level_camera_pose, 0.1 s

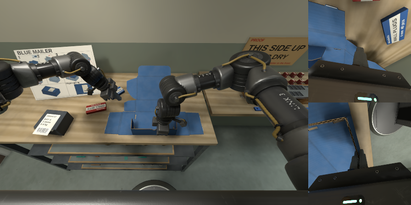R 25 595 282, -14 99 1, -1 1 -100, 3. L -204 572 479, 37 92 12, -4 -11 99, 0. Base. Head 0 52. Camera 645, 0 79 62, 100 0 0
R506649321486599501499501400003 L449643370537592512496489599000 B500500500 E500500

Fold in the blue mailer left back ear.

R506649321486599501499500400000 L452652373540591513495487599000
